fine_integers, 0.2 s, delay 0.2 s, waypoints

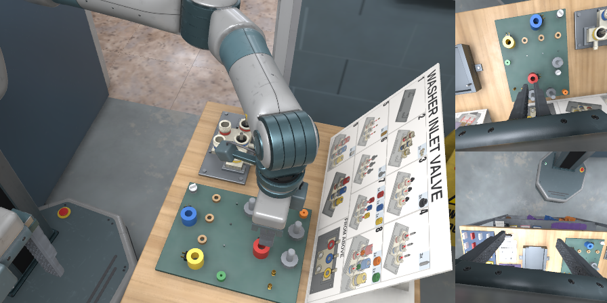R 475 -278 238, 0 0 -100, 0 100 0, 128. L 714 19 96, -1 0 -100, -11 99 0, 14. Camera 777 -346 776, -23 59 -78, 93 36 0
47538,-27842,23798,-12,-31400,8,12800,71393,1899,9564,1653,-31227,-21,1390

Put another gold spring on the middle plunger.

47529,-27852,23798,4,-31398,14,12800,74280,-3866,7704,1622,-31344,79,1390
